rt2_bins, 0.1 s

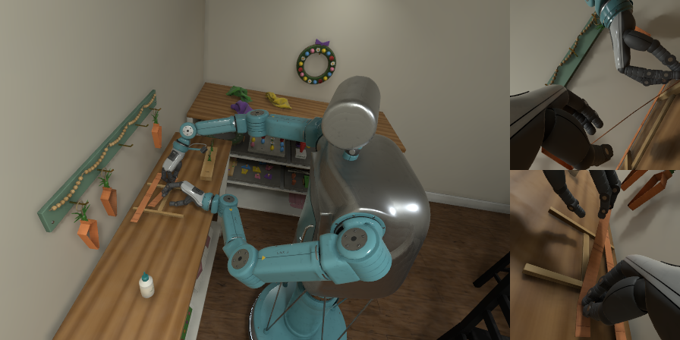R 663 -247 18, 4 -4 -100, 49 87 -2, 0, tips 14 42 124, 22 51 126, 4 53 125. L 627 -97 66, 82 9 -56, -56 30 -77, 26, tips 15 -26 124, 21 -68 125, 4 -68 125. Base. Camera 362 623 825, -3 -79 -62, -99 -8 14

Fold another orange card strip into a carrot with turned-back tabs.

0 128 128 128 128 128 128 255 128 128 128 128 128 128 128 128 128 134 128 128 128 128 128 184 128 128 128 128 128 128 128 128 128 128 128 128
